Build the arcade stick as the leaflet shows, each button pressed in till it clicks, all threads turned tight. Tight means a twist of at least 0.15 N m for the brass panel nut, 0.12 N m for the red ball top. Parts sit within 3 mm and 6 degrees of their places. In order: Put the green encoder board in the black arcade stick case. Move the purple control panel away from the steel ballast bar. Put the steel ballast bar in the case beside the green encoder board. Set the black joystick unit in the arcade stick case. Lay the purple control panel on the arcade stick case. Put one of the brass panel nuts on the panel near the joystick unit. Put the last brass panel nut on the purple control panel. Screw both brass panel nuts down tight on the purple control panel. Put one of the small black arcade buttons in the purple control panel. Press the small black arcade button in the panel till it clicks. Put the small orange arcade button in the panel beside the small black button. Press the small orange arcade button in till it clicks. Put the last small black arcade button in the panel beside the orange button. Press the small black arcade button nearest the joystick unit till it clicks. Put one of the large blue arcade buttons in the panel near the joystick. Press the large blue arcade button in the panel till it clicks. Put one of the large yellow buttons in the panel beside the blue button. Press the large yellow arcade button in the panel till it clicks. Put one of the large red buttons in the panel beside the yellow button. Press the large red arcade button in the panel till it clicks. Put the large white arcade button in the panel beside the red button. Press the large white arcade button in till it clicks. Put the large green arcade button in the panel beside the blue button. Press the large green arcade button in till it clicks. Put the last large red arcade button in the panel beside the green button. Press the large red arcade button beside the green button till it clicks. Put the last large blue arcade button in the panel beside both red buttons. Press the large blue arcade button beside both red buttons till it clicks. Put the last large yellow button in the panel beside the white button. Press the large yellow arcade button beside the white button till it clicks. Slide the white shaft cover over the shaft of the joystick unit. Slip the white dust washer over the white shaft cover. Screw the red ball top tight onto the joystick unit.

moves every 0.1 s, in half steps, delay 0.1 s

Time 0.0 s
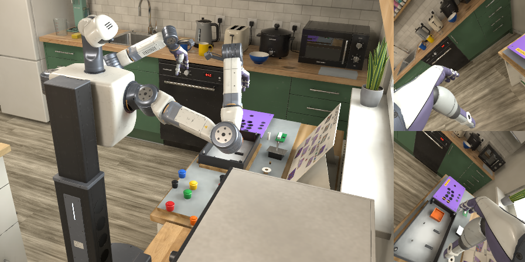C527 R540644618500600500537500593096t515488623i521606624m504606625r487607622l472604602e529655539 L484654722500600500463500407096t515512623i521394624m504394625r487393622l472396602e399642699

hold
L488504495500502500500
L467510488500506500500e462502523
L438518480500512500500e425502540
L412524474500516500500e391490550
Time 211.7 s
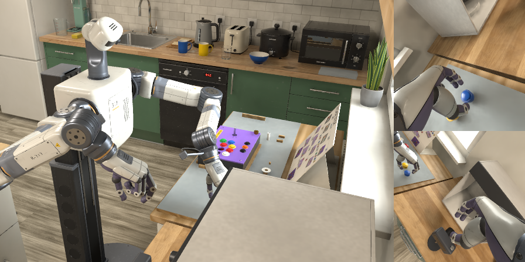C527 R464647443500600500600500505035t515522624i523572626m506572625r490541566l479539560e370640451 L522710525500600500443500582044t515483624i524424625m507424625r490459566l478460559e517657628

L500538500
L500532500
L500520500
L500508500
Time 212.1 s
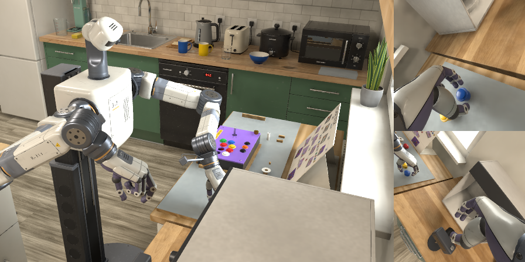C527 R464647444500600500600500504035t515522624i523572626m506572625r490541566l479539560e370640451 L522716525500600500443500582044t515483624i524424625m507424625r490459566l478460559e516661628

hold
hold
hold
Lt500489500i500511500m500512500
L500502500
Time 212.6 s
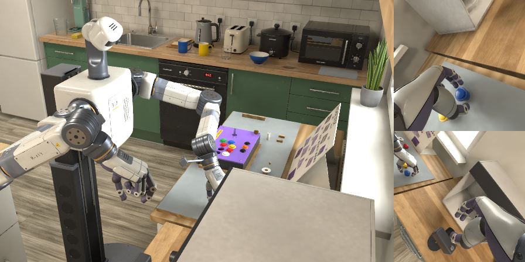C527 R464647444500600500600500504035t515522624i523572626m506572625r490541566l479539560e370640451 L522716525500600500443500582044t515483624i524424625m507424625r490459566l478460559e516661628

Lt500489500i500511500m500512500
Lt500497500i500504500m500505500
Li499500500m500501499
Lt501490497i499503499m499504498r500500498l501500498
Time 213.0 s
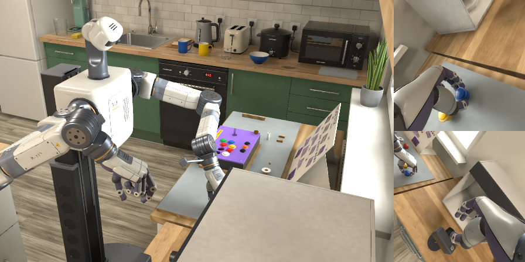C527 R464647444500600500600500504035t515522624i523572626m506572625r490541566l479539560e370640451 L522717525500600500443500582025t515475625i524435625m507435626r490459566l478460559e516661628

Lt501482495i499507498m499507497r500500497
L500498502t501481494i499509497m499509496l501500497
L500480506t501482495i499510497m500511496r500500497e504482506
L502460516500502500500r500500497l500500498
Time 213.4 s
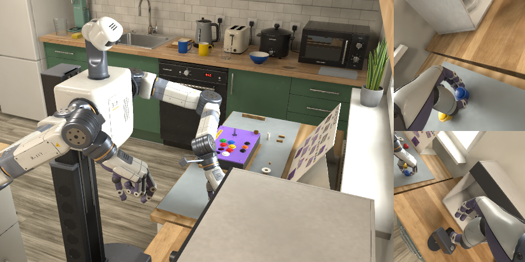C527 R464647444500600500600500504035t515522624i523572626m506572625r490541566l479539560e370640451 L522716525500600500443500582022t516472624i524435625m506435625r490459564l479460557e516661628

L505444546500506500500r500500497l500500498
L506446578500510500500r500500497l500499498
L511456604500512500500
L512470616500514500500r500499497l500499498e496472618
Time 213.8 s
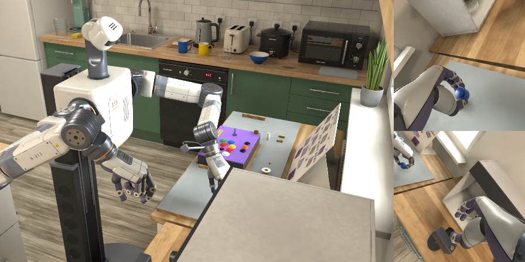C527 R464647443500600500600500505035t515522624i523572626m506572625r490541566l479539560e370639451 L523707535501600500446500584022t516472624i524435625m506435625r490460560l479460554e518656636

L512480620500514502500
L512482620500512502500
L512482618500512502500r499499498l500499498
L512480618500514500500
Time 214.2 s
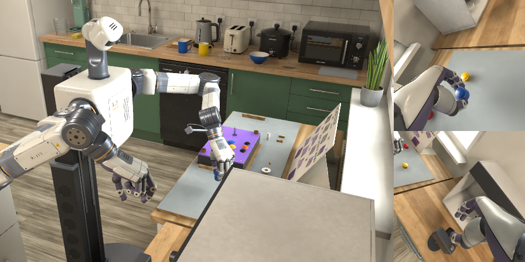C527 R464647444500600500600500505035t515522624i523572626m506572625r490541566l479539560e370639451 L525703555500600500453500588022t516472624i524435625m506435625r490459558l478459553e516651660

L512480618502514500500e451476610
L512482620502514500500e443472608
L512482620502514500500
L512482620500514502500
